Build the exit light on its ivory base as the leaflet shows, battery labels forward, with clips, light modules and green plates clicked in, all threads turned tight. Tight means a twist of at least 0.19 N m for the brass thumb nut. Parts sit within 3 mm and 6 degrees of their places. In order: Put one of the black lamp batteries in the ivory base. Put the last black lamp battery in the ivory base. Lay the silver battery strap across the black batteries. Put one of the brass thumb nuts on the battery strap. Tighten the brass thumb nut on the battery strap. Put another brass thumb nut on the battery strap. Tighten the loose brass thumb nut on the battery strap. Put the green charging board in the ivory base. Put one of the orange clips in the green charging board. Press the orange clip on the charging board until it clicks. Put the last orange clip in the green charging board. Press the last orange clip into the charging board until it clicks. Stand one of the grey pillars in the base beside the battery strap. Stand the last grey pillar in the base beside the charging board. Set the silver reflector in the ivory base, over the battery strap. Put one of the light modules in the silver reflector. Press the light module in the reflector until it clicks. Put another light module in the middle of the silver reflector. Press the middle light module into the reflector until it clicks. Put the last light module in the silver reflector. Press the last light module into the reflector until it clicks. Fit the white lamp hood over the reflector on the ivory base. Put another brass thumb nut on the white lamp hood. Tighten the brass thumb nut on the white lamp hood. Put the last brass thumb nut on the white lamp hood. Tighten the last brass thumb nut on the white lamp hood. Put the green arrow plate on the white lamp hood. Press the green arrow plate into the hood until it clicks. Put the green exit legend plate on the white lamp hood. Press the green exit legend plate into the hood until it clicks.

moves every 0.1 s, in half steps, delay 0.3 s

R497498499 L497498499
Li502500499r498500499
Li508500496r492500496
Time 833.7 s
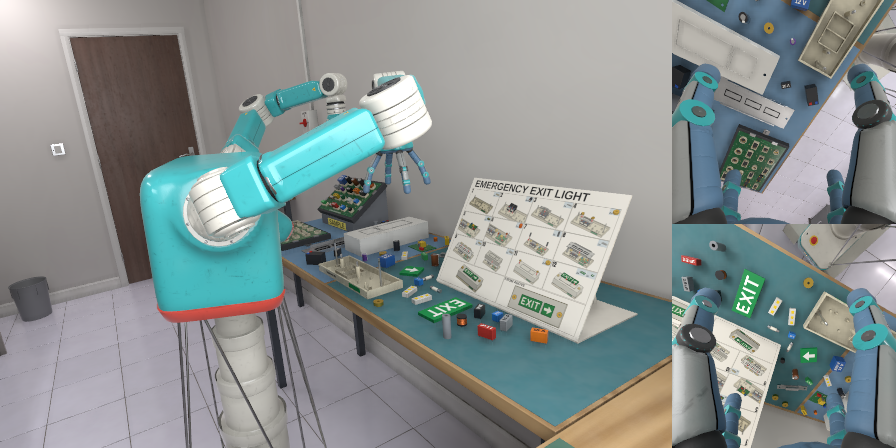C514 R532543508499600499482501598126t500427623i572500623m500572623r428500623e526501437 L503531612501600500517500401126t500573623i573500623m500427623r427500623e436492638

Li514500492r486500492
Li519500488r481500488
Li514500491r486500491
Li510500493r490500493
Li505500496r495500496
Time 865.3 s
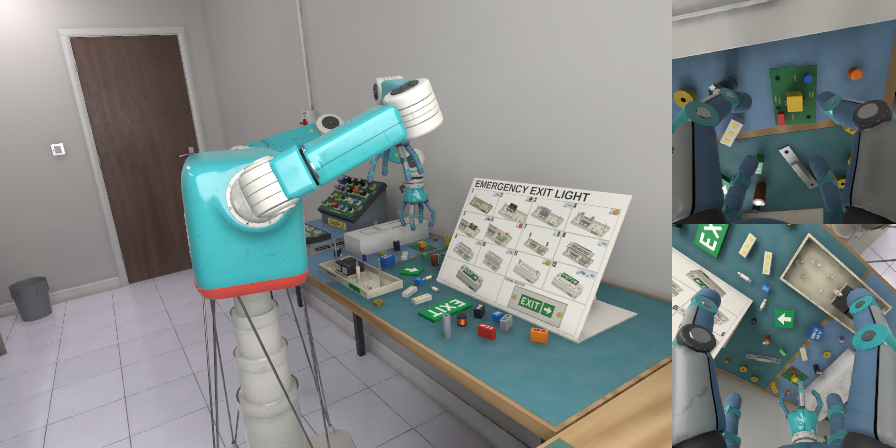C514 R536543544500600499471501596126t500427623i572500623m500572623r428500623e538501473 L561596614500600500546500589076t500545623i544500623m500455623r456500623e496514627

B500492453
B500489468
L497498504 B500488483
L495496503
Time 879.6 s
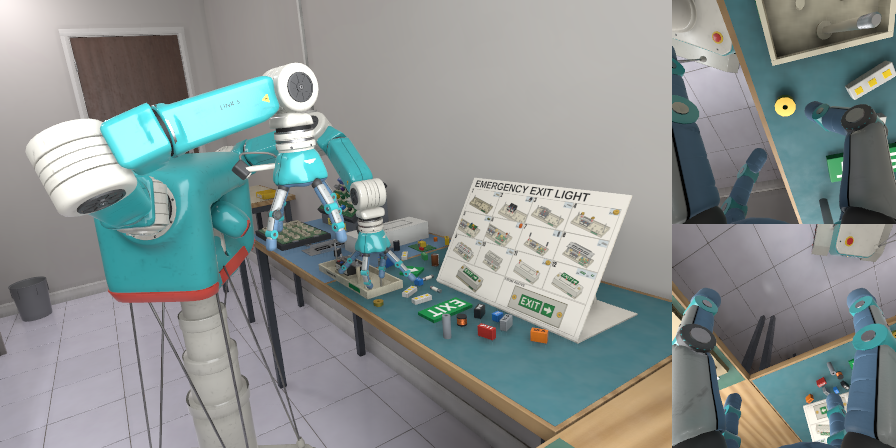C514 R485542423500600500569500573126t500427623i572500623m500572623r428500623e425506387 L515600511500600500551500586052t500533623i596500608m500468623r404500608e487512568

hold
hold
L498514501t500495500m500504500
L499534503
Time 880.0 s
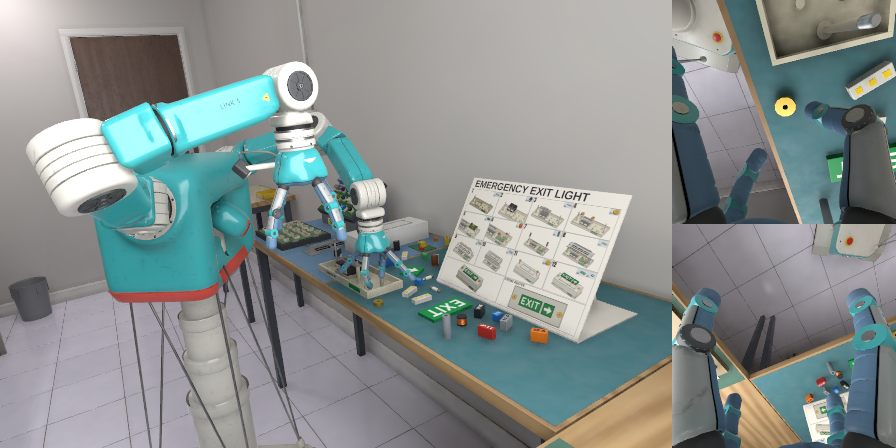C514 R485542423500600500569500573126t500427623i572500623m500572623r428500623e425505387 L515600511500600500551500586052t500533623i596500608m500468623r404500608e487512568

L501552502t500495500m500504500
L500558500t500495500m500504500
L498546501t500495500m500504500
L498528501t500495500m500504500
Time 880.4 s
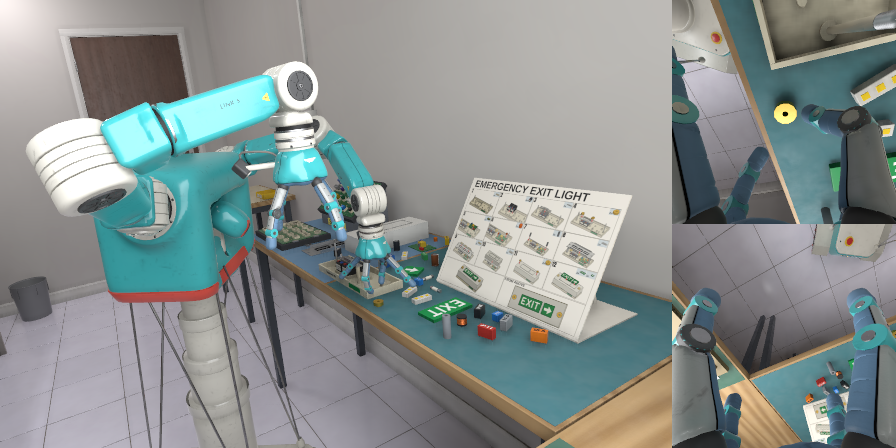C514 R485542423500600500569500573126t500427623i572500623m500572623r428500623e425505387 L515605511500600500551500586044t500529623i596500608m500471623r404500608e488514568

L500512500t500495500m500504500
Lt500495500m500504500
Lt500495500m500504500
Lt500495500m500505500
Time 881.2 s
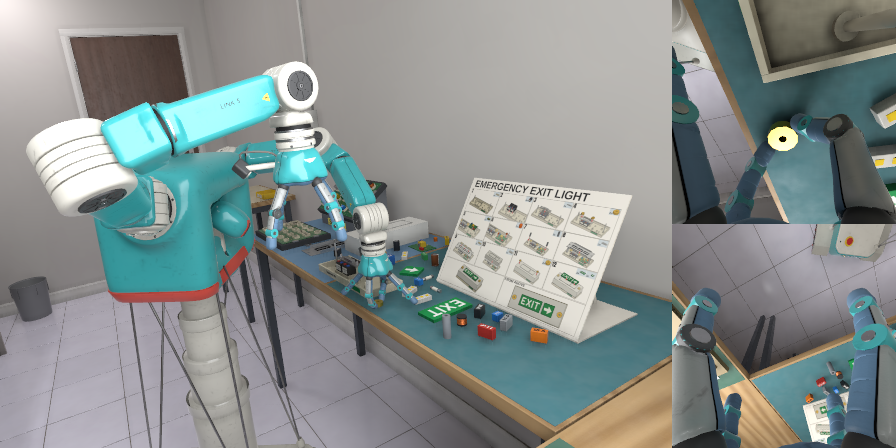C514 R485542423500600500569500573126t500427623i572500623m500572623r428500623e425505387 L516615511500600500551500586023t500516623i596500608m500480623r404500608e488522566

L498498501t500488493i496500504m500517491r504500504
Lt500487492i494500505m500520489r505500505
L498496501t500487493i494500505m500519490r506500505
L498480501i495500504r506500505
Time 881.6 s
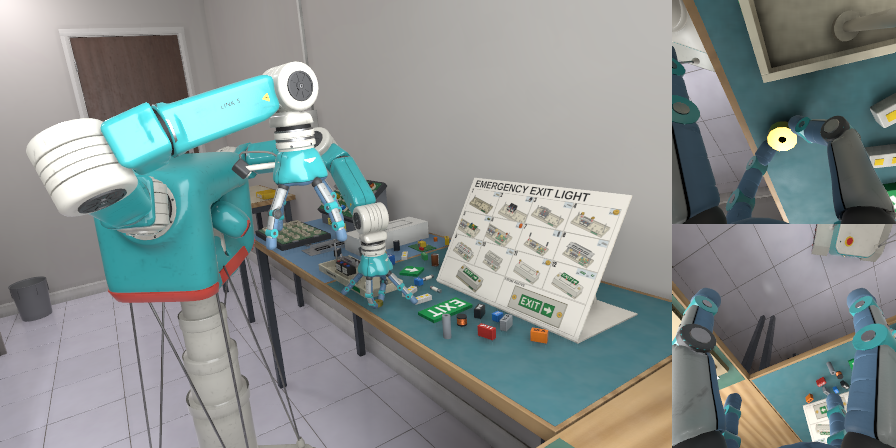C514 R485542423500600500569500573126t500427623i572500623m500572623r428500623e425505387 L516615511500600500551500586020t500514623i596500609m500481623r404500609e488522566

L498460501i495500504r506500504
L495434509i495500504r504500503
L489412519
L481404538500496500500r503500502
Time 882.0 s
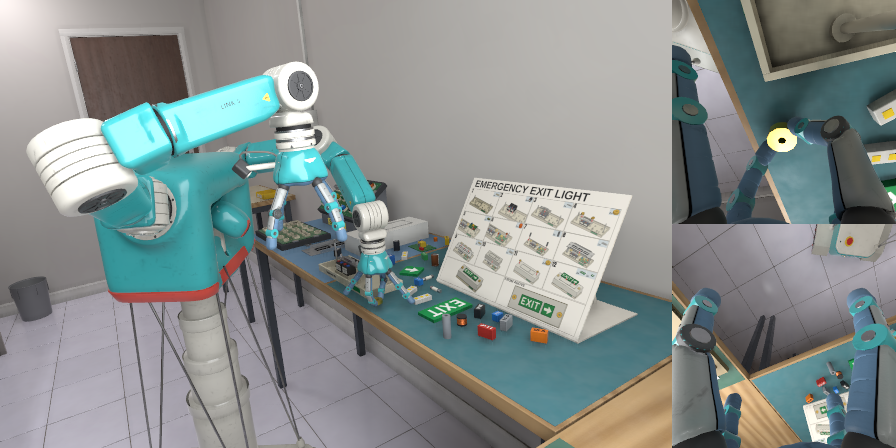C514 R485542423500600500569500573126t500427623i572500623m500572623r428500623e425505387 L515611511500600500551500586019t500514622i589500615m500482622r412500616e488519566

L471412559500494500500r501500501
L460438582501488502500
L454466596501482502500
L453490603500478500500
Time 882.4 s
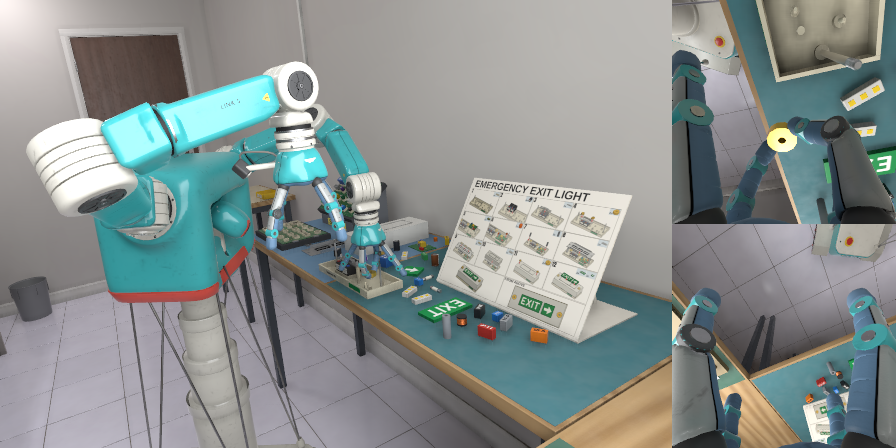C514 R485542423500600500569500573126t500427623i572500623m500572623r428500623e425505387 L513595517500600500550500587019t500514622i585500617m500482622r415500618e488506573

L452506606500476500500
L455514607501476502500
L462518608503476501500
L472520610503476501500
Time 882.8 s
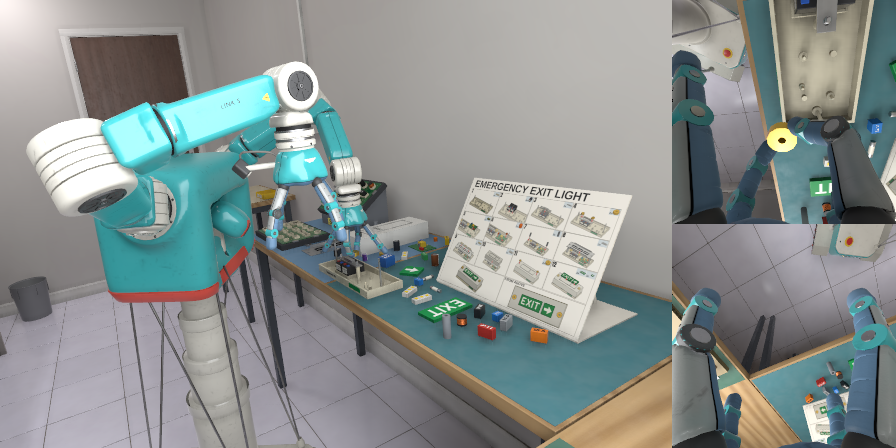C514 R485542423500600500569500573126t500427623i572500623m500572623r428500623e425505387 L503589538501600499537500593019t500514622i585500617m500482622r416500618e484490589

L478524609500476500500
L486524603500480500500
L492522593500484500500
L497518571501490502500e496512551
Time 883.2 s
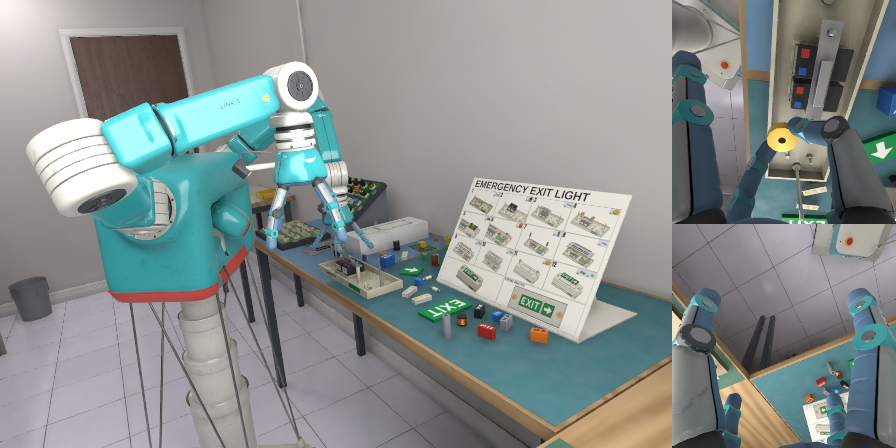C514 R485542423500600500569500573126t500427623i572500623m500572623r428500623e425505387 L496594562500600500519500598019t500514622i585500617m500482622r416500618e480484603

L501512547501494502500e499520547
L503506523502498499500e499514530
Re496494502 L501500506
hold
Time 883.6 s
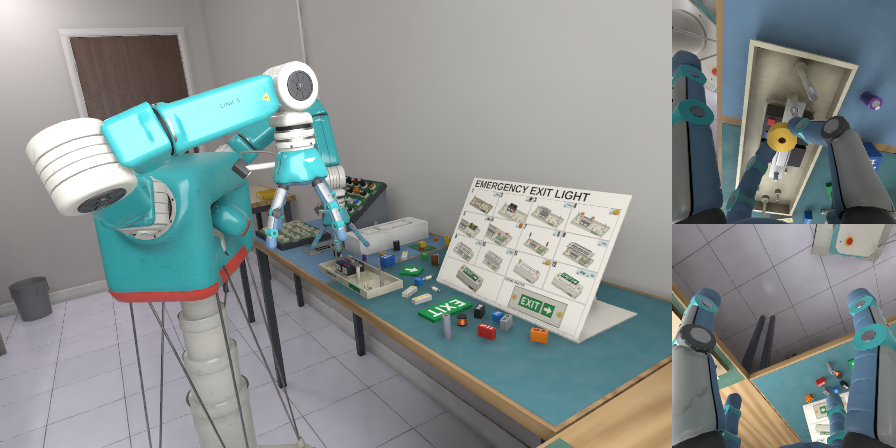C514 R485542423500600500568500573126t500427623i572500623m500572623r428500623e425505387 L494599580499600500509501600019t500514622i585500617m500482622r416500618e478484615

hold
R498498501500502500500
L499500503
L500504504e504512513
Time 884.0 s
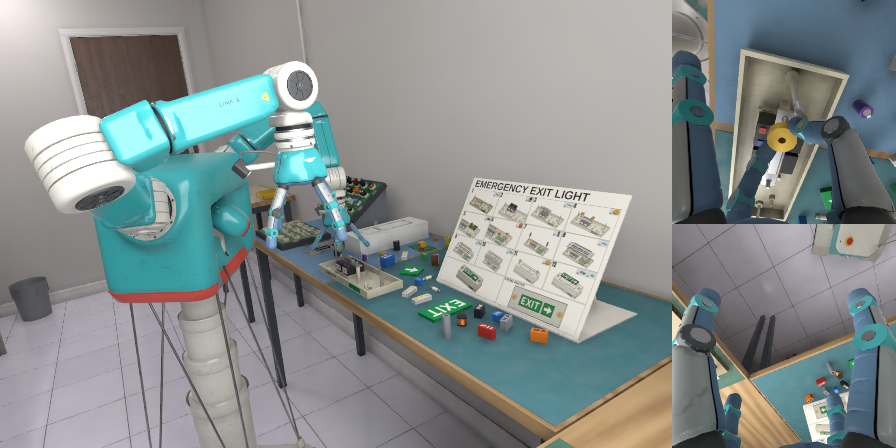C514 R485542423500600500568500573126t500427623i572500623m500572623r428500623e425505387 L494599582500600500508500600019t500514622i585500617m500482622r416500618e477486619

L500508504498500501500e505518520
L502508504e505516515
L500506500e505514511
L497504499e504514509
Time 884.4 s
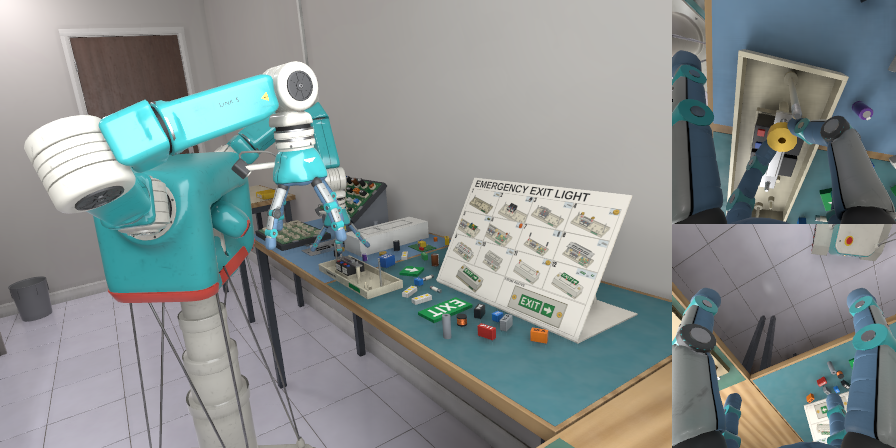C514 R485542423500600500569500572126t500427623i572500623m500572623r428500623e424504387 L495600582500600500508500600019t500514622i585500617m500482622r416500618e478487620

L498506501e504516509
L498506501e504516509
L498504501e504512507
Le502506504
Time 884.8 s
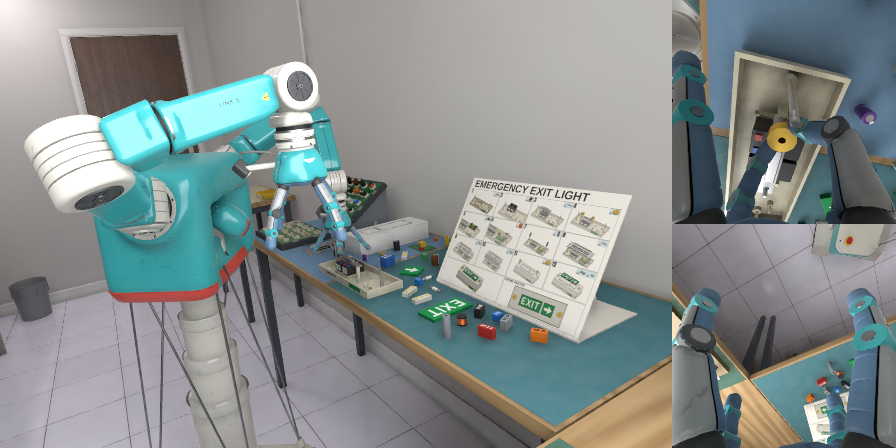C514 R485542423500600500569500572126t500427623i572500623m500572623r428500623e424504387 L495602582499600499508501600019t500514622i585500617m500482622r416500618e479490623

hold
R498498501
hold
L499500498500524500500e502518517
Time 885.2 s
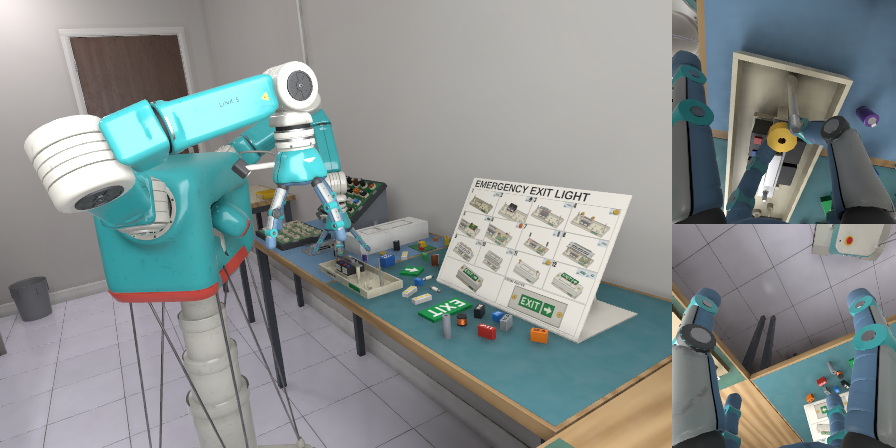C514 R485542423500600500569500572126t500427623i572500623m500572623r428500623e424504387 L495603582500600499508501600019t500514622i585500617m500482622r416500618e479492624

L499500498500568500500e500546549
L500498500500600500500e499552552
L502498499500610500500
L501498497500610500500
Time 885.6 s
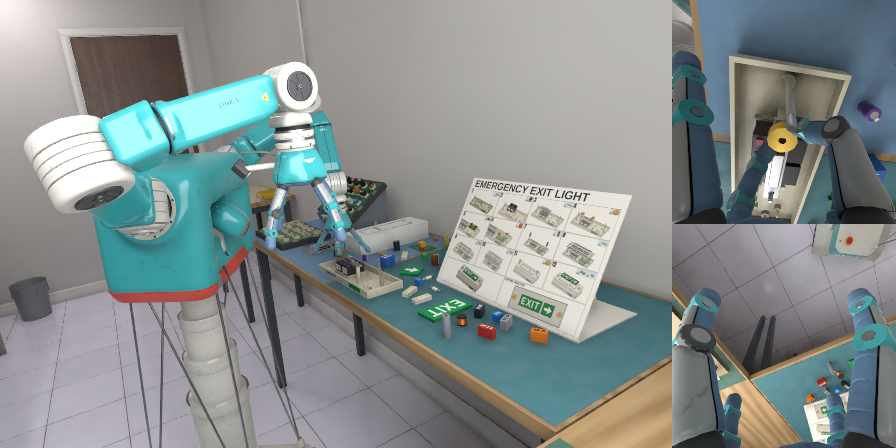C514 R485542423500600500569500572126t500427623i572500623m500572623r428500623e424504387 L495603582499600500522500598018t500514623i585500617m500482622r416500618e479494626

L499498498500610500500
L499498498498610501500e501500497
L499498498498608501500
L499498498500610500500
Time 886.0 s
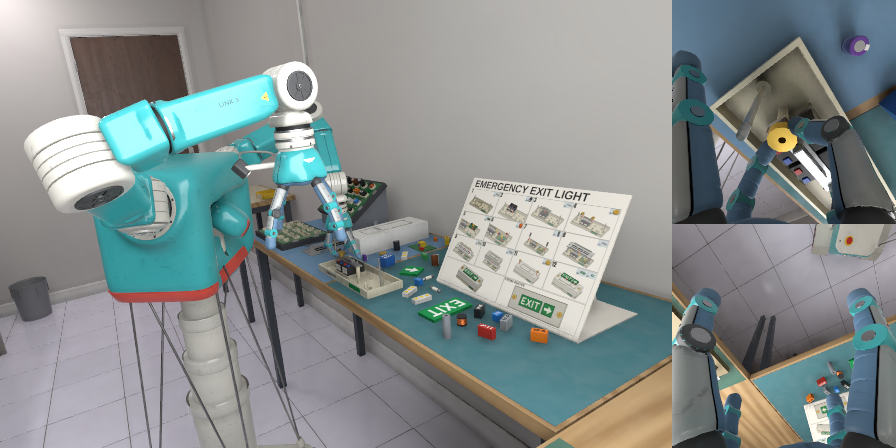C514 R485542423500600500569500572126t500427623i572500623m500572623r428500623e424504387 L495603582500600501586500551018t500514623i585500617m500482622r416500618e479501633

L499498498500610500500
L499498498500584500500
L497498499500542500500
hold
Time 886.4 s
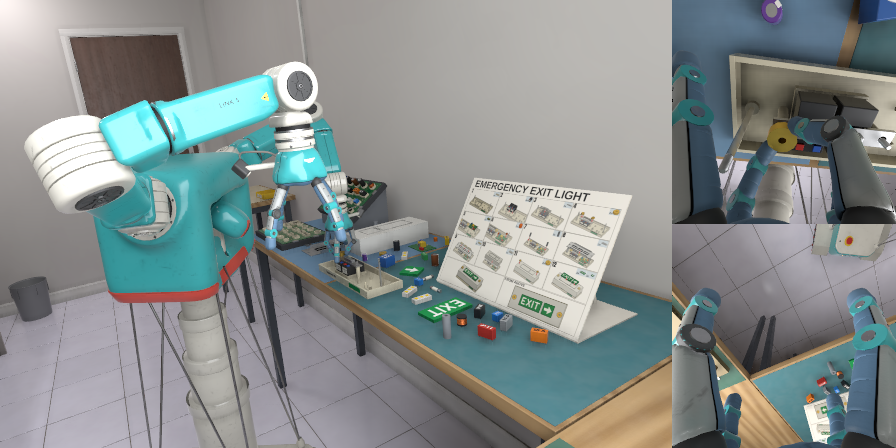C514 R485542423500600500569500572126t500427623i572500623m500572623r428500623e424505387 L495603582500600501596500472018t500514623i585500617m500482622r416500618e479501633

hold
L498498501498498501500t500491495m500515493
L496498502498496501500t500497499m500505498e498494501
L496496502500498500500t500501500m500499500
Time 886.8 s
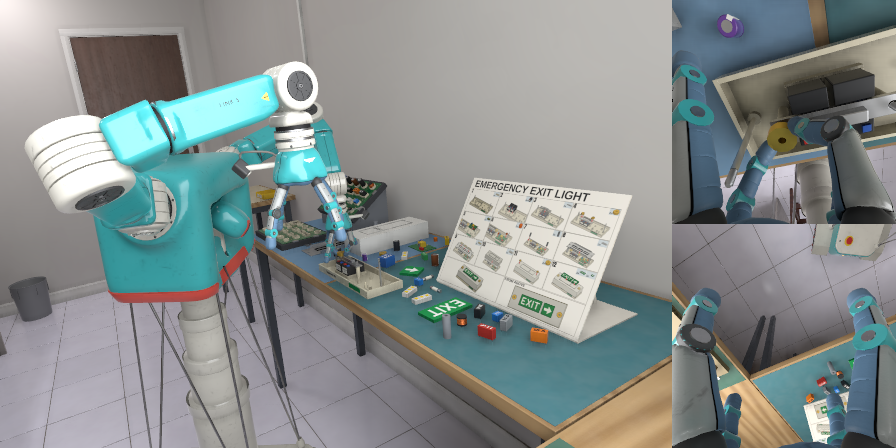C514 R485542423500600500569500572126t500427623i572500623m500572623r428500623e424505387 L495603581500600501584500446018t500514623i585500617m500482622r416500618e479502634

L496494502500502500500t500502500m500498500
L496492502t500502499m500497500
L498486501t500503499m500496500
L498482501m500498500
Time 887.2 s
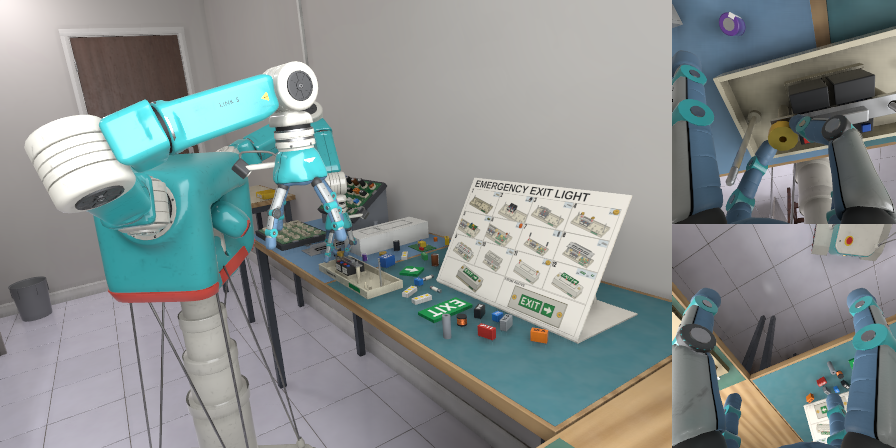C514 R485542423500600500569500572126t500427623i572500623m500572623r428500623e424504387 L495603582500600500584500446022t500516623i585500617m500481623r416500618e479501634

L498482501t500502500i501500500
Lt500503500i506500496r495500496
Li508500494m500499500r495500497
Lt500502501m500499501r491500493
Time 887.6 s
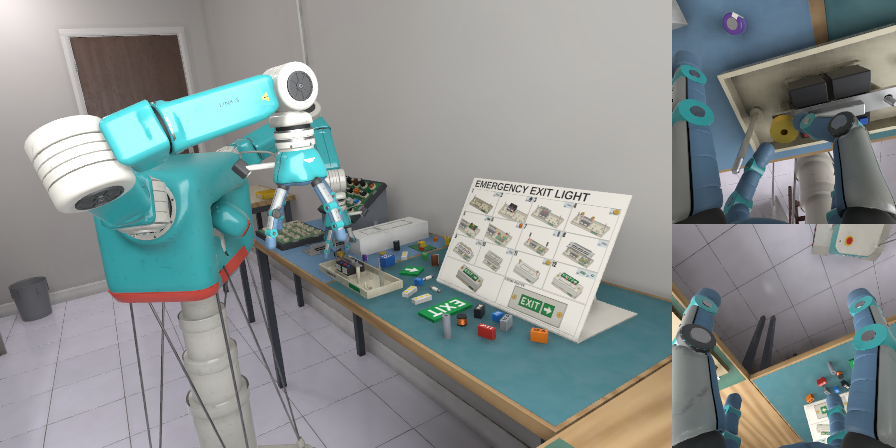C514 R485542423500600500569500572126t500427623i572500623m500572623r428500623e424504387 L494601582500600500584500446028t500520623i585500617m500478622r416500618e478500635

Li504500497
L499496498500492500500t500497500i505500495m500503500r492500493
L499492498500454500500t500494500m500510500
L500490500502412499500m500505500
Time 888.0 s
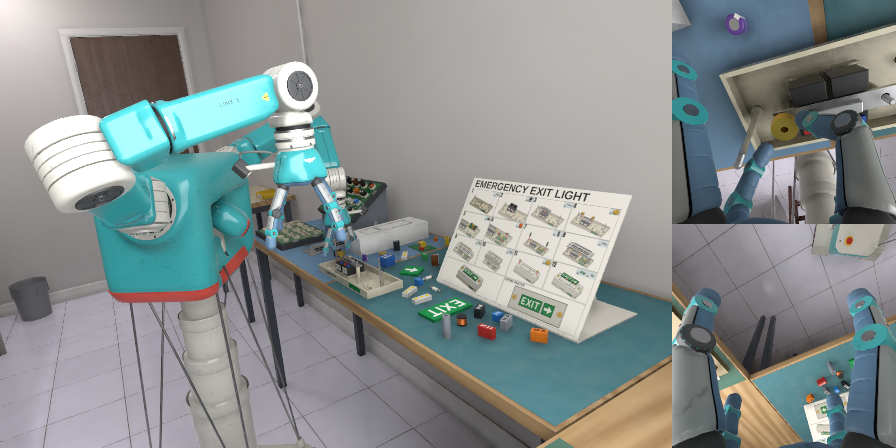C514 R485542423500600500569500572126t500427623i572500623m500572623r428500623e424504387 L495600582500600500584500446032t500522623i592500612m500477623r410500614e477500635

L500494500502392499500t500495500i503500497m500505500e500488491
L500498500502388499500t500498499m500502499
L500500500500388500500t500496498i503500498m500508497r501500501
L498498501499386498500t500497500i504500497m500503500r499500500
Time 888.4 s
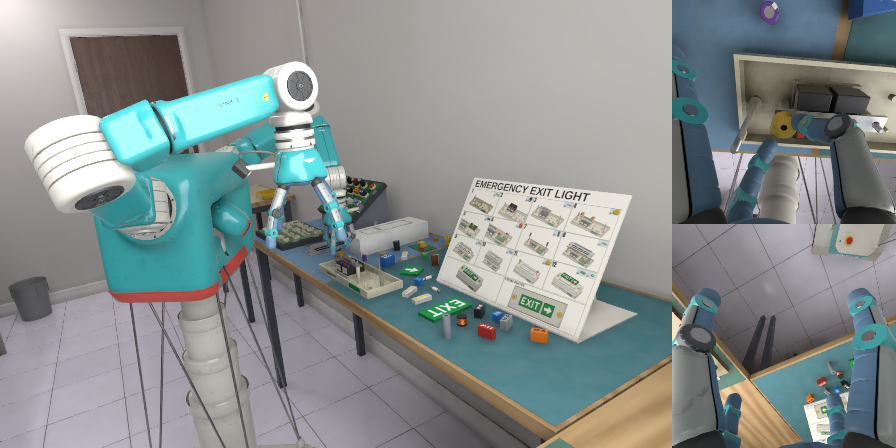C514 R485542423500600500569500572126t500427623i572500623m500572623r428500623e424504387 L495599582500600500599500487021t500517623i593500612m500483623r404500609e477499635

L498498501502388499500t500497499i503500498m500505498r501500501
L497500499502388499500t500492496i499500501m500511494r504500504e503512505
L499504498500388500500t500499500i501500499m500502500r501500500
L498508501500402500500t500496499i499500500m500505498r500500499
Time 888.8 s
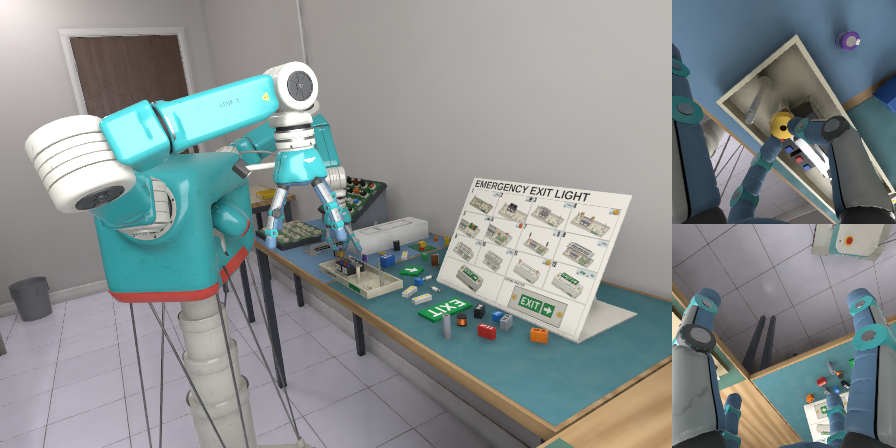C514 R485542423500600500569500572126t500427623i572500623m500572623r428500623e424504387 L495599582500600500575500566012t500513622i595500610m500488622r403500608e477498634

L498506501500482500500t500504503i501500499m500493504r497500497
L500504500500568500500i503500498m500494503e504504498
L500502500500608500500i502500498
L500502500498616501500t500505502i502500498m500496502e502504499
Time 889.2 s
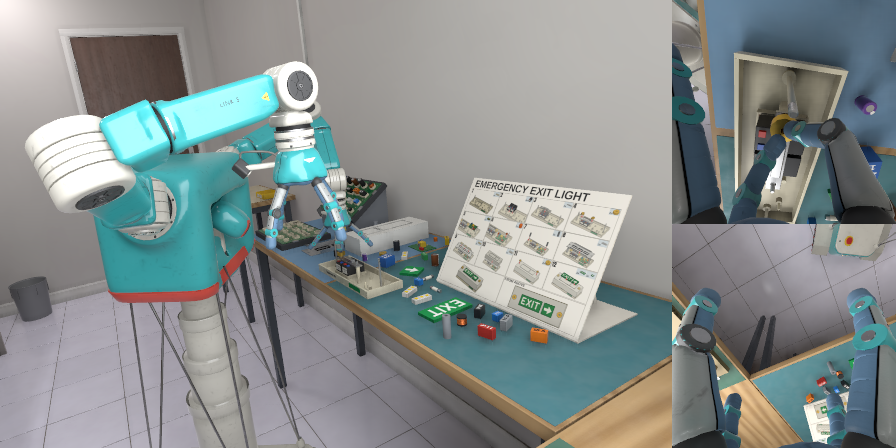C514 R485542423500600500569500572126t500427623i572500623m500572623r428500623e424505387 L495601582500600500514500599002t500509621i594500611m500494620r406500610e478500635

L498502501498616501500t500505502m500496502
L500504500500618500500t500506503m500495503
L500504500500618500500m500494503e504504498
L500502500498616501500t500506503
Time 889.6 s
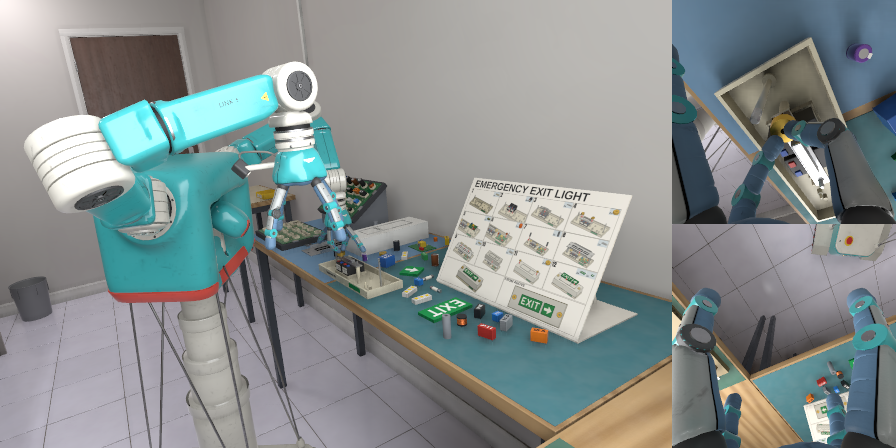C514 R485542423500600500569500572126t500427623i572500623m500572623r428500623e424505387 L495601582500600500585500553006t500510621i596500609m500490622r404500608e478501635

L500500500498618501500t500507504m500493503
L500498500500602500500m500493503e501504502
L498492501500522500500t500504502
L499486503500436500500t500498499m500494503e495488498
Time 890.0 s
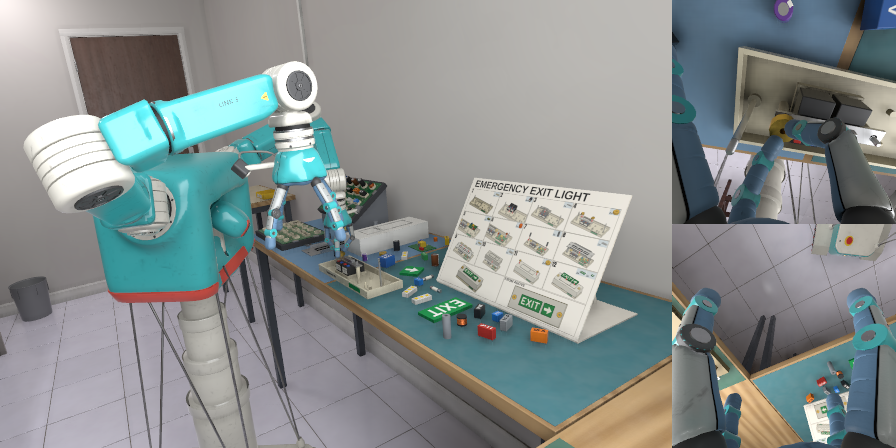C514 R485542423500600500569500572126t500427623i572500623m500572623r428500623e424504387 L495601582500600500598500480008t500511622i596500609m500489622r404500608e478501635

L498490501500394500500t500497498m500499501e497488495
L497496499502386499500t500497498m500503499
L498498501502384499500m500504498
L498498501500384500500e500496496
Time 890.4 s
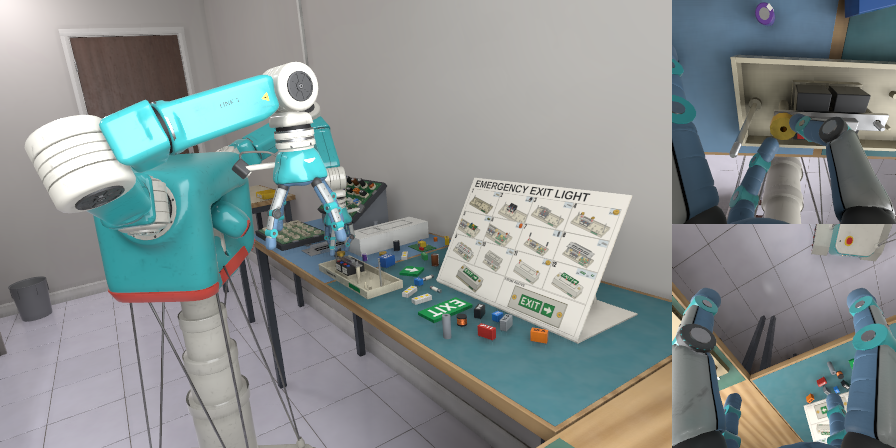C514 R485542423500600500569500572126t500427623i572500623m500572623r428500623e424504387 L495599582500600500600500494018t500514624i596500609m500483625r404500608e477500635

L498498501500384500500
L499500498502386499500
L500504500502386499500e505498491
L500508500500402500500
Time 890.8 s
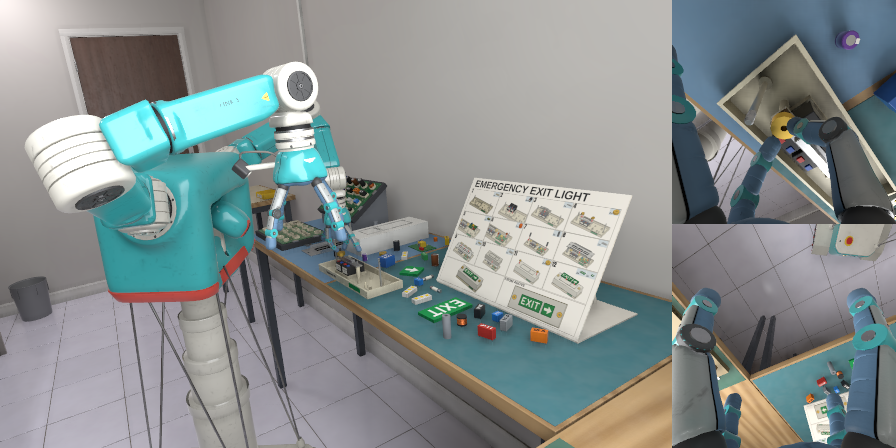C514 R485542423500600500569500572126t500427623i572500623m500572623r428500623e424504387 L495599582500600500576500565013t500513623i596500609m500487623r404500608e477499635

L498506501500482500500
L498504501500566500500
L498504501500608500500e503506501
L498504501498616501500
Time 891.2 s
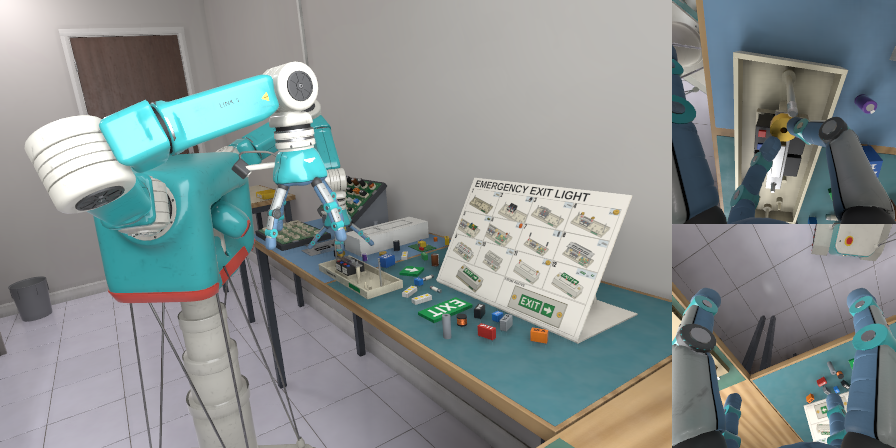C514 R485542423500600500569500572126t500427623i572500623m500572623r428500623e424505387 L495601581500600500515500599012t500513623i596500609m500487623r404500608e478499634

L499504503500618500500e502502499
L499504503500618500500t500500501
L499504503500618500500
L499502503500616500500t500501501
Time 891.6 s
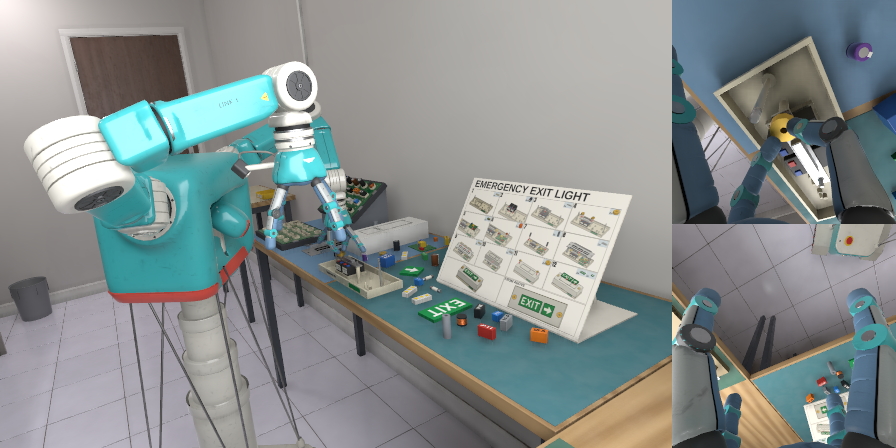C514 R485542423500600500569500572126t500427623i572500623m500572623r428500623e424505387 L495601581500600500579500562012t500512623i596500609m500487623r404500608e478500634

L499500503500618500500e501506502
L501498502501604502500
L501490502500522500500t500502501m500501500
L500486500500436500500m500502500e496488500
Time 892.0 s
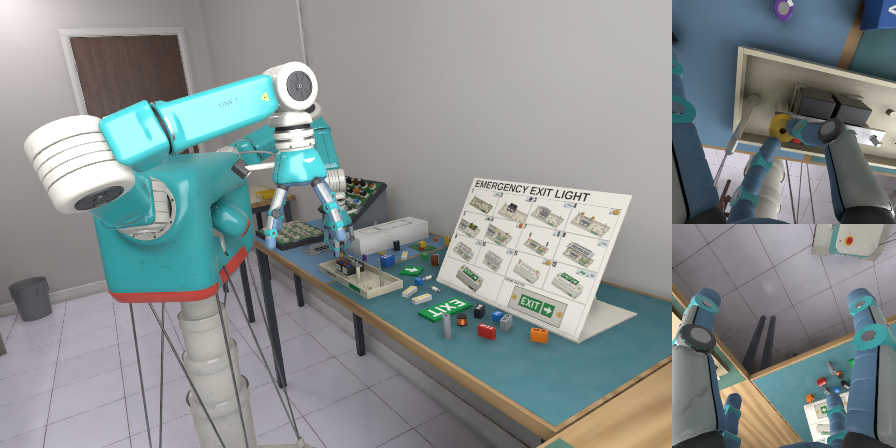C514 R485542423500600500569500572126t500427623i572500623m500572623r428500623e424505387 L495601581500600500598500480012t500512623i596500609m500487623r404500608e478501635

L498488501500394500500e497488495
L497496499502386499500t500500499e501492493
L500500500502386499500
L500498500500384500500
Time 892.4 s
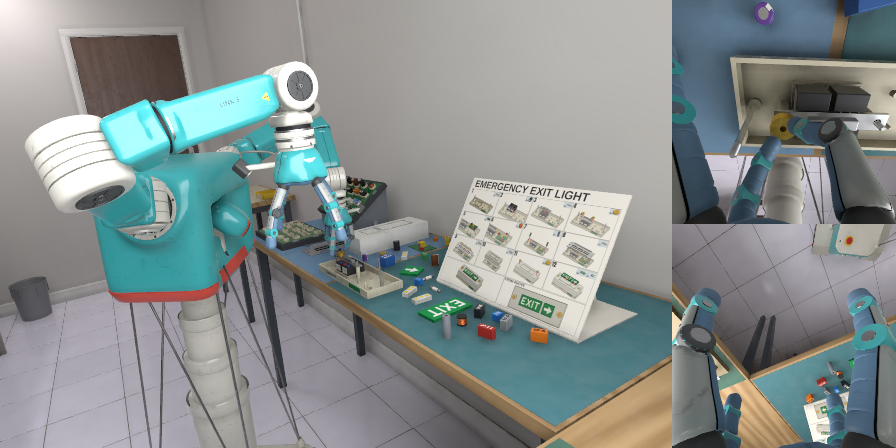C514 R485542423500600500569500572126t500427623i572500623m500572623r428500623e424504387 L495599582500600500599500483013t500513624i596500609m500487623r404500608e477500635

L498498501499384498500m500499499e500494496
L497500499501386497500m500499500
L497504499502386499500
L498508501500400500500e505500491
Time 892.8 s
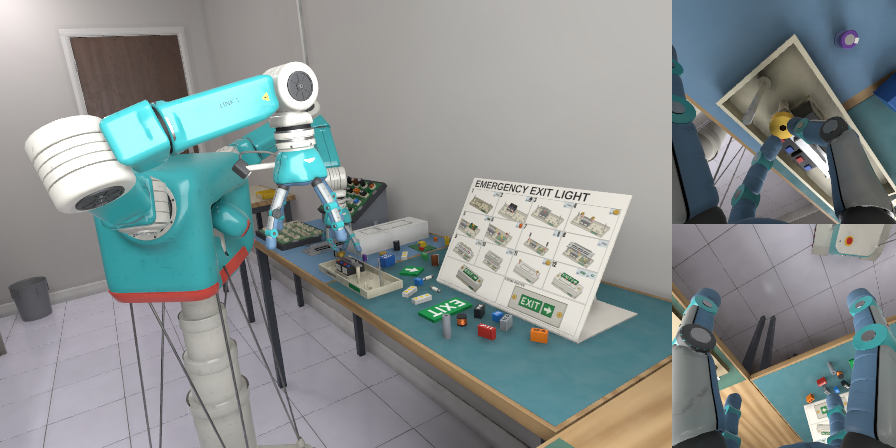C514 R485542423500600500569500572126t500427623i572500623m500572623r428500623e424505387 L495599582500600500576500565012t500513623i596500609m500488623r404500608e477499635

L498506501500480500500
L500504500500566500500
L498504501498608501500
L499504503498616501500t500500501e501506502
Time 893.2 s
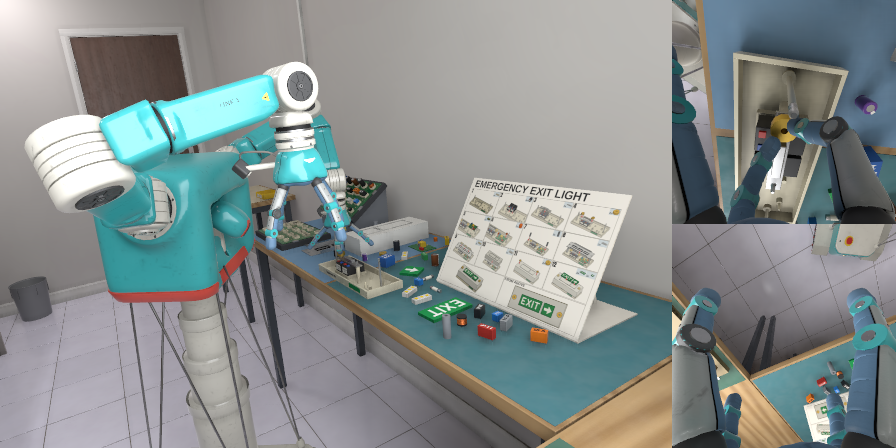C514 R485542423500600500569500572126t500427623i572500623m500572623r428500623e424504387 L495601582500600500514500599013t500513623i596500609m500487623r404500608e478498633

L499504503500616500500
L499504503500618500500
L501504502500618500500m500501500
L501504502500618500500e504504498
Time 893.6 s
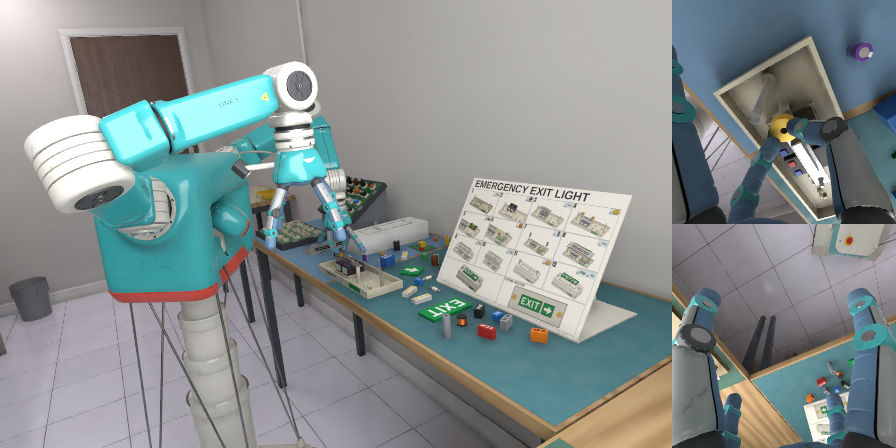C514 R485542423500600500569500572126t500427623i572500623m500572623r428500623e424505387 L495601581500600500585500553012t500512623i596500609m500487623r404500608e478499634

L500500500500616500500
L500498500500602500500
L501492502500522500500t500502501
L501486502500436500500e496490500
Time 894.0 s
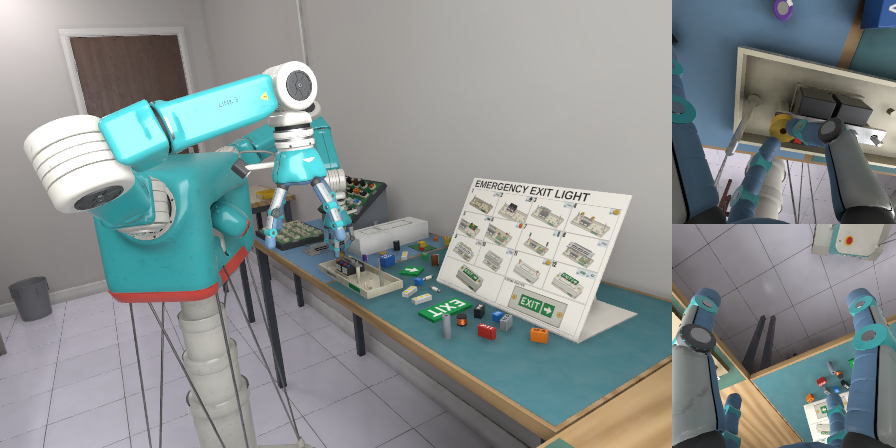C514 R485542423500600500569500572126t500427623i572500623m500572623r428500623e424504387 L495601581500600500598500479012t500512623i596500609m500486623r404500608e478500634

L500488500502394499500t500501500m500502499e497486495
L497496499502386499500t500499500m500501500e501492493
L498500501500384500500
L500498500500384500500
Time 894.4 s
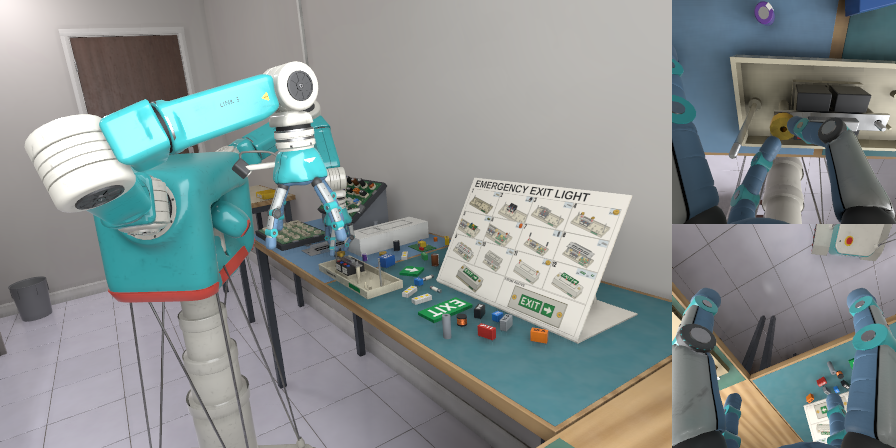C514 R485542423500600500569500572126t500427623i572500623m500572623r428500623e424504387 L495599582500600500599500483013t500514624i596500609m500487623r404500608e478500635

L498498501502384499500e501494493
L498500501502386499500m500499500
L500504500502386499500
L500508500500400500500e505496488
